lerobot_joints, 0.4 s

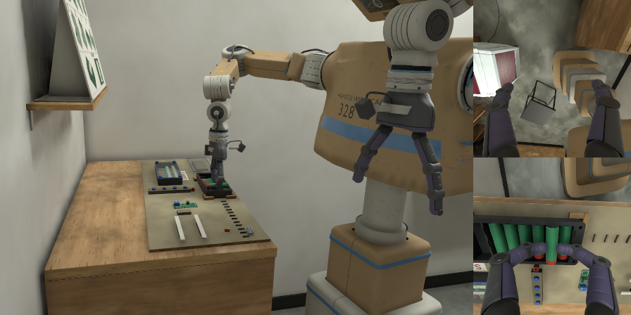R joints 105 63 -124 121 -68 -6 65, 300 -388 30, 1 0 -100, 19 98 0, 12, tips 0 -15 130, 0 14 130. L joints 140 40 -112 135 -71 33 -86, 280 253 233, 0 0 -100, 0 -100 0, 126, tips 0 75 146, 0 -74 147. Torso joints 500. Base. Camera 740 640 413, -43 -87 -25, -90 43 4
{"right_j1.pos": 104.7, "right_j2.pos": 63.3, "right_j3.pos": -123.8, "right_j4.pos": 121.0, "right_j5.pos": -67.7, "right_j6.pos": -6.5, "right_j7.pos": 65.4, "right_grip.pos": 10, "right_thumb_x.pos": 0.0, "right_thumb_y.pos": -15.2, "right_thumb_z.pos": 129.8, "right_index_x.pos": 0.0, "right_index_y.pos": 13.6, "right_index_z.pos": 130.3, "left_j1.pos": 139.6, "left_j2.pos": 39.9, "left_j3.pos": -111.8, "left_j4.pos": 135.2, "left_j5.pos": -71.5, "left_j6.pos": 33.0, "left_j7.pos": -86.3, "left_grip.pos": 100, "left_thumb_x.pos": 0.0, "left_thumb_y.pos": 74.6, "left_thumb_z.pos": 146.0, "left_index_x.pos": 0.0, "left_index_y.pos": -74.1, "left_index_z.pos": 146.5, "t1.pos": 499.9, "forward.pos": 0.0, "left.pos": 0.0, "turn_left.pos": 0.0}

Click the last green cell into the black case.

{"right_j1.pos": 104.3, "right_j2.pos": 62.5, "right_j3.pos": -123.7, "right_j4.pos": 118.9, "right_j5.pos": -67.9, "right_j6.pos": -4.5, "right_j7.pos": 64.4, "right_grip.pos": 11, "right_thumb_x.pos": 0.0, "right_thumb_y.pos": -16.7, "right_thumb_z.pos": 129.8, "right_index_x.pos": 0.0, "right_index_y.pos": 15.1, "right_index_z.pos": 130.4, "left_j1.pos": 139.6, "left_j2.pos": 39.9, "left_j3.pos": -111.8, "left_j4.pos": 135.3, "left_j5.pos": -71.4, "left_j6.pos": 33.0, "left_j7.pos": -86.2, "left_grip.pos": 100, "left_thumb_x.pos": 0.0, "left_thumb_y.pos": 74.6, "left_thumb_z.pos": 146.0, "left_index_x.pos": 0.0, "left_index_y.pos": -74.1, "left_index_z.pos": 146.5, "t1.pos": 500.0, "forward.pos": 0.0, "left.pos": 0.0, "turn_left.pos": 0.0}
